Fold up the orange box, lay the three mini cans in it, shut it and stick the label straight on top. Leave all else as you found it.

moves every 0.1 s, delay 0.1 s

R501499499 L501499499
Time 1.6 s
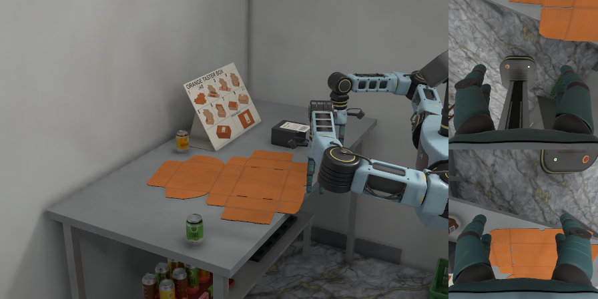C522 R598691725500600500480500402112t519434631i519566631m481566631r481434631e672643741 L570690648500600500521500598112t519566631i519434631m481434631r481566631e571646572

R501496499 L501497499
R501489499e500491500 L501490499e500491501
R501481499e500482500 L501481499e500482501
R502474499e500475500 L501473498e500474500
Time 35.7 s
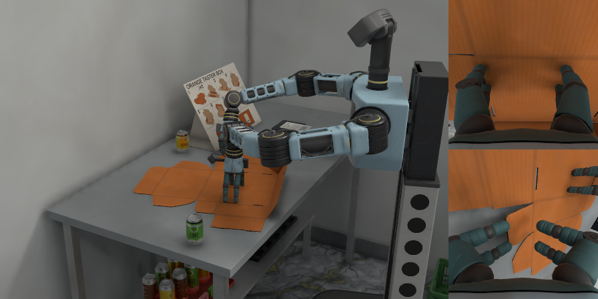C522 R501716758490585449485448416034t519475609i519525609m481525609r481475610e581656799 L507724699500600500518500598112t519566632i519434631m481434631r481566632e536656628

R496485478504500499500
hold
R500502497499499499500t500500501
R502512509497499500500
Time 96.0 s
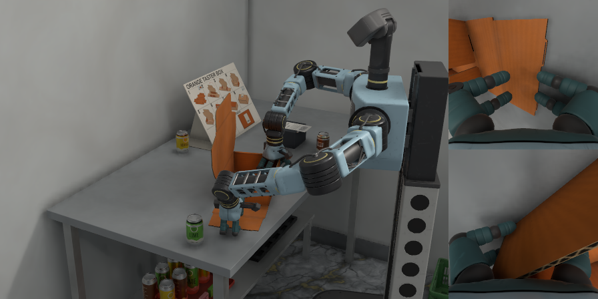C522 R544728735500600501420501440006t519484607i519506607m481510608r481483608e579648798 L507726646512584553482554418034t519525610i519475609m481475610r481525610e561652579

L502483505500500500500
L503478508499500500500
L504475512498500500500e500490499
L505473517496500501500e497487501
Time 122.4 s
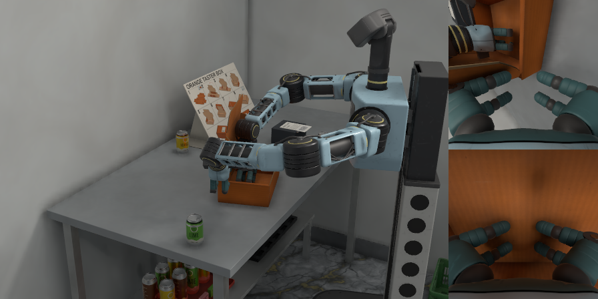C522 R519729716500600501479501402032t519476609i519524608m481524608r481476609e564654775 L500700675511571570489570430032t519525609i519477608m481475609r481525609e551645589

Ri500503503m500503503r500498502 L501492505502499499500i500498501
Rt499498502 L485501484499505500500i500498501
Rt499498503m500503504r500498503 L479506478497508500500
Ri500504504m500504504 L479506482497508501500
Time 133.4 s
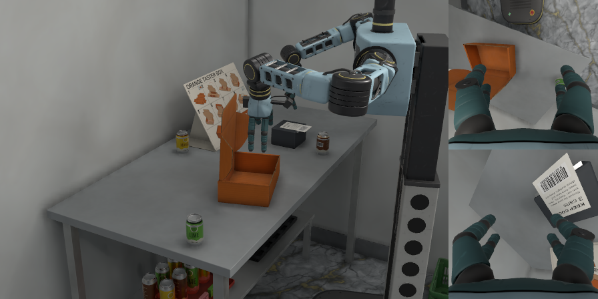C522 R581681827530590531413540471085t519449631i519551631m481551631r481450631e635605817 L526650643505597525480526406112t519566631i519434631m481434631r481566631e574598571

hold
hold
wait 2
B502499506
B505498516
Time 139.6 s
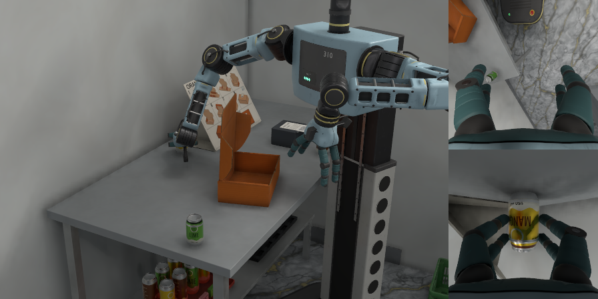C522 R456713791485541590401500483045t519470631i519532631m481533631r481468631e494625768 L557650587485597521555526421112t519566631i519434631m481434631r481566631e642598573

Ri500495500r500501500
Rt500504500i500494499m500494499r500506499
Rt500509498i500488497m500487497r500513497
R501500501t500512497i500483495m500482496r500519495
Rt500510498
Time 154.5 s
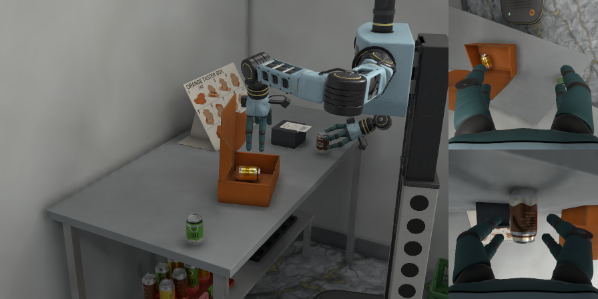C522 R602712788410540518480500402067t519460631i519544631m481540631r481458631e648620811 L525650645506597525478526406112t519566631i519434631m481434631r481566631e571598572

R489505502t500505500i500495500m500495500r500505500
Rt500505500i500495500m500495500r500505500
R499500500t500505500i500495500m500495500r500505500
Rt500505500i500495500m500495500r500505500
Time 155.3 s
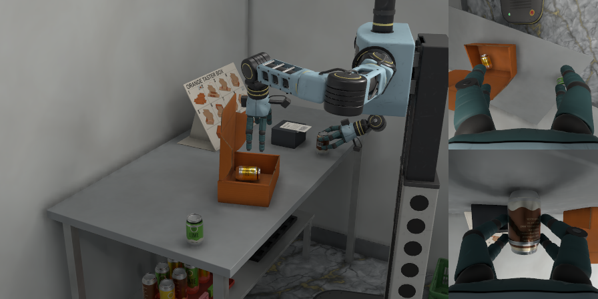C522 R598713789410541518480500402048t519470631i519534631m481531631r481469631e647621811 L525650644506597525478526406112t519566631i519434631m481434631r481566631e571598572

Ri500501500m500501500r500505500
Rt500502499i500496499m500496499r500503499
Rt500507499i500489499m500489498r500509498
Rt500510498i500482497m500483496r500515496
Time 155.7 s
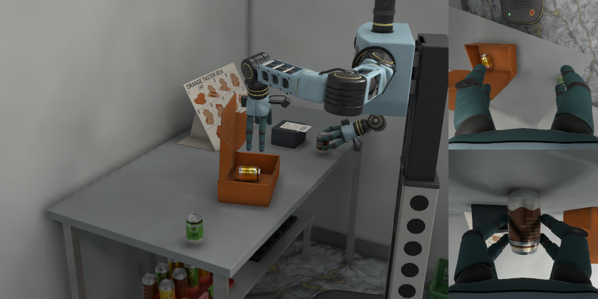C522 R598713789410541518480500402048t519469631i519533631m481531631r481471631e647621811 L525650645506597525478526406112t519566631i519434631m481434631r481566631e571598572

Rt500511498i500482496m500483496r500517496
hold
R502500499
hold
hold
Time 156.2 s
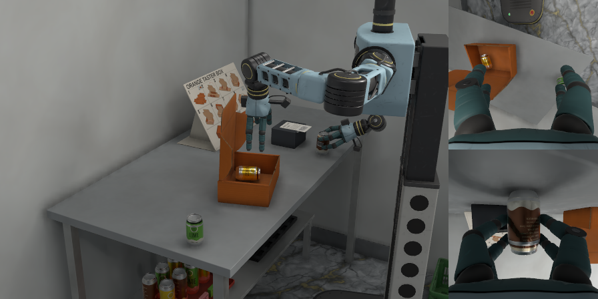C522 R598713789410541518480500402045t519471630i519532631m481529631r481473631e647621811 L525650644506597525478526406112t519566631i519434631m481434631r481566631e571598572

hold
R501500500e495501501
Re493501502
R501494501
R502481501
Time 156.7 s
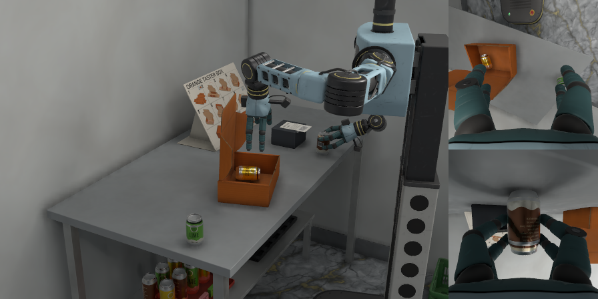C522 R598713789410541518480500402045t519471630i519532631m481529631r481473631e646622811 L525650644506597525478526406112t519566631i519434631m481434631r481566631e571598572

R500471500498500500500
R497472497494501501500
R486479489484502502500
R468486478470504504500
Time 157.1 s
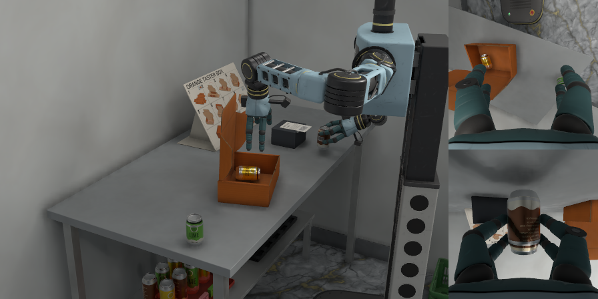C522 R598706789411542517480498402045t519471630i519532631m481529631r481473631e645615814 L525650645506597525478526406112t519566631i519434631m481434631r481566631e571598572

R451489467458507506500
R442487461451511507500
R438484458448516508500
R437480456448521508500
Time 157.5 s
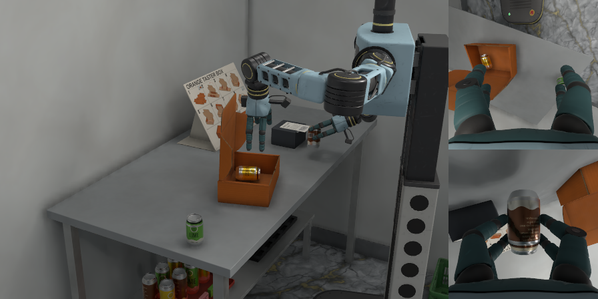C522 R585702780410542507474459413045t519471630i519532631m481529631r481473631e643614814 L525650645506597525478526406112t519566631i519434631m481434631r481566631e571598572

R438479453449525508500
R440478451451529507500
R442480450453532505500
R445482449455535503500
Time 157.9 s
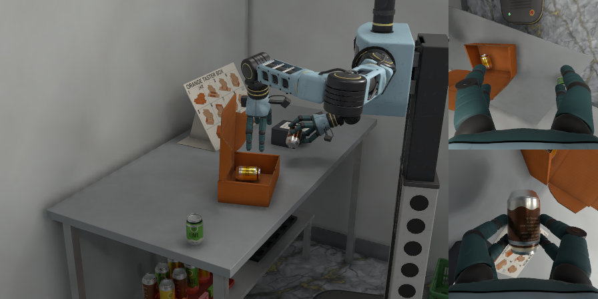C522 R564696765408539508461417459045t519470630i519532631m481529631r481473631e641625812 L525650645506597525478526406112t519566631i519434631m481434631r481566631e571598572

R449485448457537500500
R453488446458538497500e468580436
R457493445459539494500e462573423
R461498444459539491500e457561413
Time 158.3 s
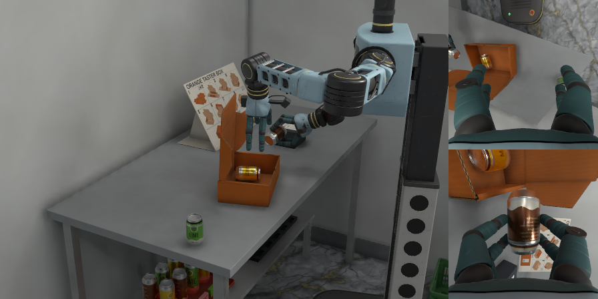C522 R546691749415546525458412521045t519470630i519532631m481529631r481473631e635650797 L525650644506597525478526406112t519566631i519434631m481434631r481566631e571598572

R464503445459538490500e458546409
R468509446459538489500e461531410
R470515447459537489500
R472521449458537490500
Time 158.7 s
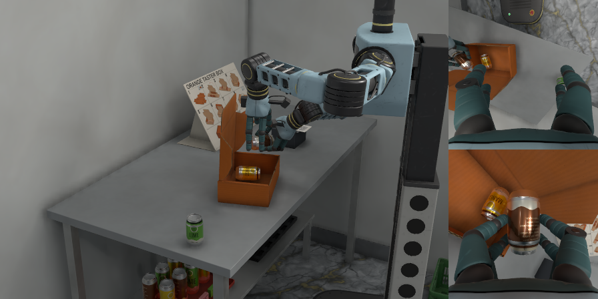C522 R534693731435569533472439574045t519470630i519532631m481529631r481473631e622668768 L525650644506597525478526406112t519566631i519434631m481434631r481566631e571598572

R473526451459535491500
R474529454460533494500e479495447
R477531463467527496500e483494465
R484534479478517498500e489496484
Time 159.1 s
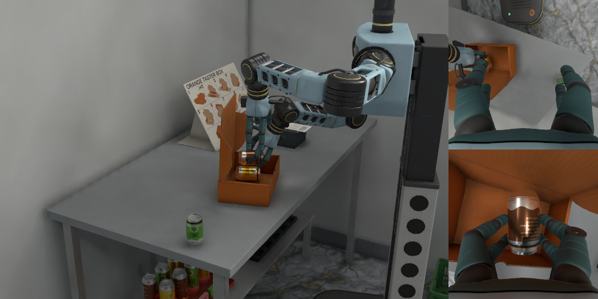C522 R525702714456588518504482598045t519471630i519532631m481529631r481473631e613669743 L525650644506597525478526406112t519566631i519434631m481434631r481566631e571598572

R491535494489508500500
R496534502
R499529505
R501523507
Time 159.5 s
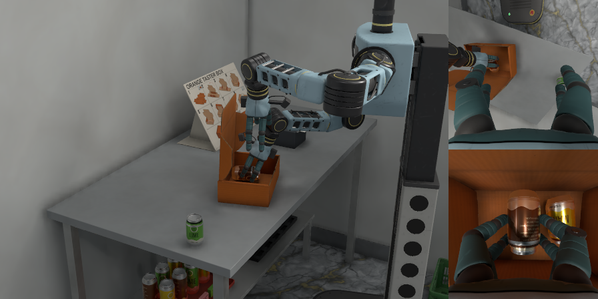C522 R520713708461592507520501598045t519471630i519532631m481529631r481473631e610668739 L525650644506597525478526406112t519566631i519434631m481434631r481566631e571598572

R503515509
R503508507
hold
hold
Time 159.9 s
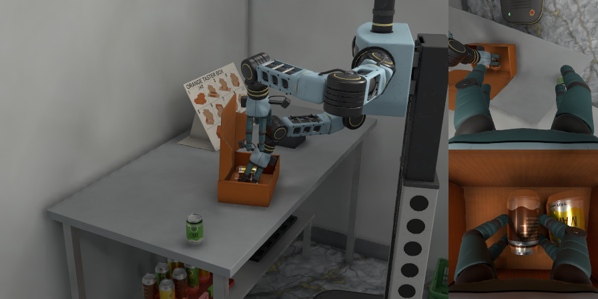C522 R520720710460591507520501598045t519471630i519532631m481529631r481473631e611669740 L525650644506597525478526406112t519566631i519434631m481434631r481566631e571598572

R501499501
hold
hold
hold
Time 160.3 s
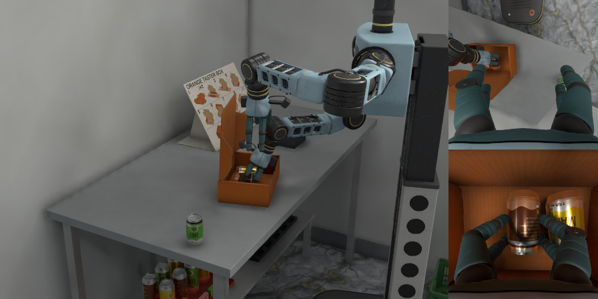C522 R520720710460591507519501598045t519471630i519532631m481529631r481473631e611669740 L525650644506597525478526406112t519566631i519434631m481434631r481566631e571598572

hold
R501499501
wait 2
R502500501t500506499i500490498m500492498r500509498
R503502501t500501500i500499500m500499500r500501500
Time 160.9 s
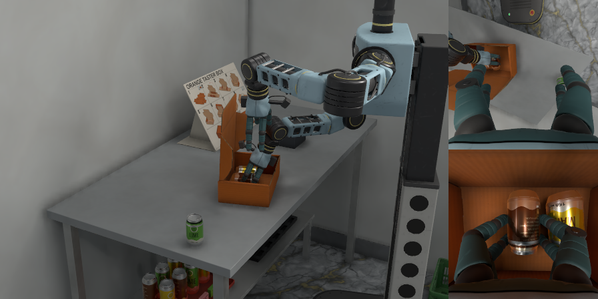C522 R520720711460591507519501598045t519471630i519532631m481529631r481473631e611669740 L525650644506597525478526406112t519566631i519434631m481434631r481566631e571598572

R504502501t500498500i500502500m500502500r500498500
R504499500t500496500i500504500m500504500r500496500
R506489500t500491500i500509500m500509500r500489500
R508477499t500479500i500522499m500522499r500475499
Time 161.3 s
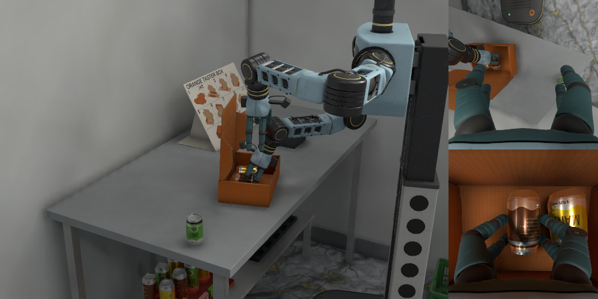C522 R521720711460591507519501598049t519468631i519534631m481532631r481470631e612669740 L525650644506597525478526406112t519566631i519434631m481434631r481566631e571598572

R511458498t500483500i500517500m500518500r500480500e504501500
R512445498500499500500i500510500m500512500r500488500e501500500
R513446498502491501500i500502500e500501506
R514457499505481501500
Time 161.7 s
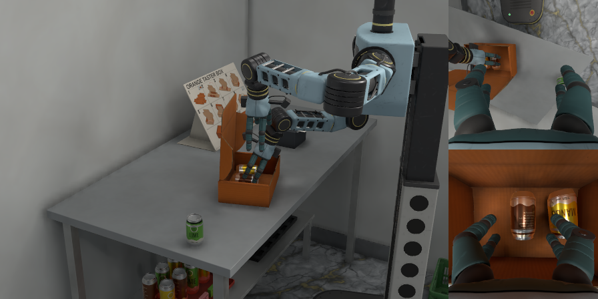C522 R524709710460591507519501598085t519450631i519551631m481550631r481450631e614669741 L525650644506597525478526406112t519566631i519434631m481434631r481566631e571598572

R515473503508467502500
R516484507511456503500
R516491512512449504500e507499553
R517494516513446505500e506494560
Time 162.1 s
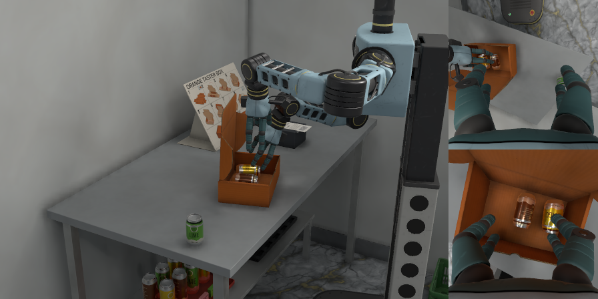C522 R528698710456590501489494599086t519449631i519551631m481551631r481449631e615670748 L525650644506597525478526406112t519566631i519434631m481434631r481566631e571598572

R517495521513445505500
R517496525513445505500
R517496530512445504500
R517496534512445504500
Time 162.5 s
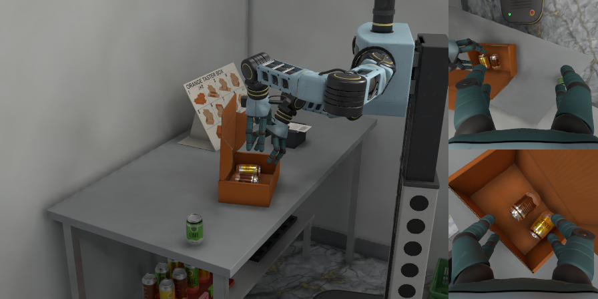C522 R534696716455588486435478572086t519449631i519551631m481551631r481449631e617667768 L525650644506597525478526406112t519566631i519434631m481434631r481566631e571598572

R517496539512445504500
R517497543513445504500
R518497547513445505500
R518497550513445505500
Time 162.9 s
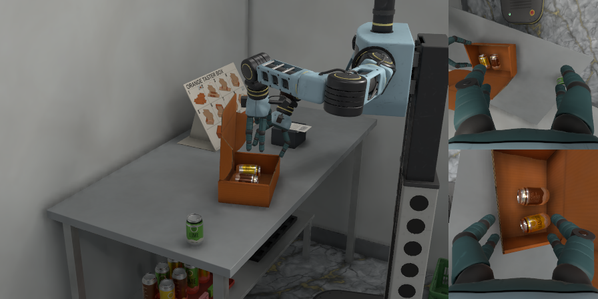C522 R539695727463589473407467516086t519449631i519551631m481551631r481449631e619658788 L525650644506597525478526406112t519566631i519434631m481434631r481566631e571598572

R518497554512445504500
R518497558512445504500
R518497562512445504500
R518498565513445505500
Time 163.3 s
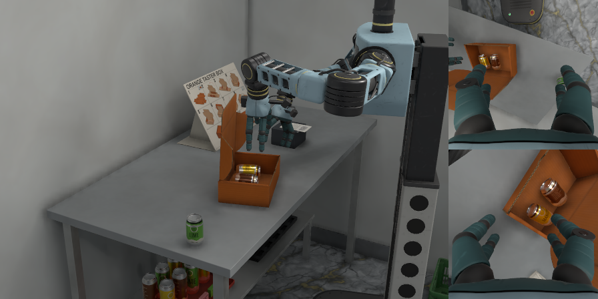C522 R545694744478592468419464454086t519449631i519551631m481551631r481449631e622643803 L525650644506597525478526406112t519566631i519434631m481434631r481566631e571598572

R518498569513446505500
R517498568512449504500
R512498550509463503500
R507499527
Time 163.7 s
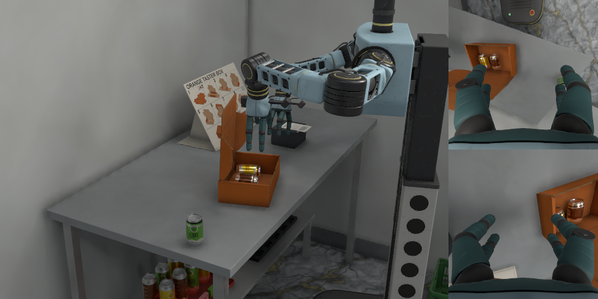C522 R551694766491595472464470411086t519449631i519551631m481551631r481449631e626630811 L525650644506597525478526406112t519566631i519434631m481434631r481566631e571598572

hold
hold
hold
hold
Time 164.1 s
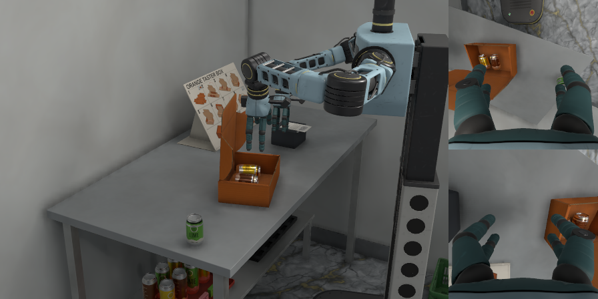C522 R552694772495597474481474405086t519449631i519551631m481551631r481449631e626627812 L525650644506597525478526406112t519566631i519434631m481434631r481566631e571598572

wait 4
L501500500
L501501504502502501500
L501503510505505502500
L502505519509510504500
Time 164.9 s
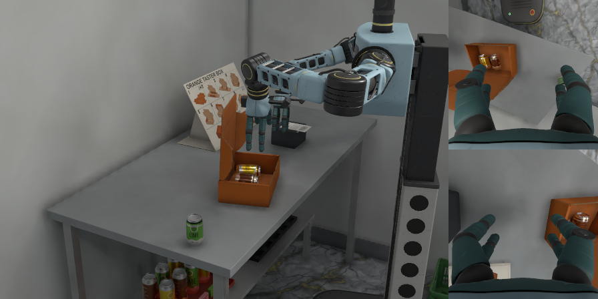C522 R552694772495597475481474405086t519449631i519551631m481551631r481449631e626627812 L525650645506596526477527406112t519566631i519434631m481434631r481566631e571598572

L502508527514514505500
L503509536518518508500
L503509544523521511500
L504508551527523515500
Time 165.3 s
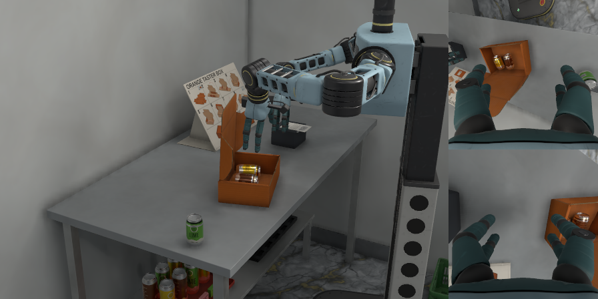C522 R552694772495597475481474405086t519449631i519551631m481551631r481449631e626627812 L525653655505592540460539417112t519566631i519434631m481434631r481566631e570598572

L504506556531523519500
Re499500500 L504503559533522524500e493515504
L502498559535519529500e494517504
L500494556536514534500e495520504
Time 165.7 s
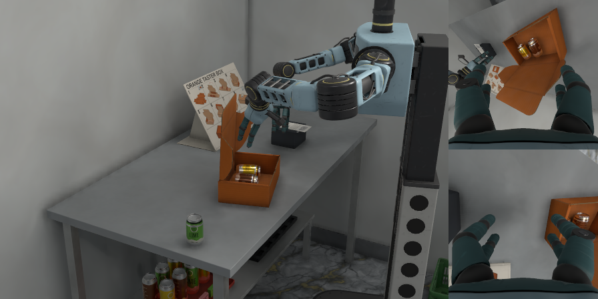C522 R552694772495597475481474405086t519449631i519551631m481551631r481449631e626627812 L526655674501574567431550447112t519566631i519434631m481434631r481566631e567601574

L496490550536508539500e496522504
L491488541533500543500e497524504
L485488529528490546500e498526504
L479491513520480547500e501527503
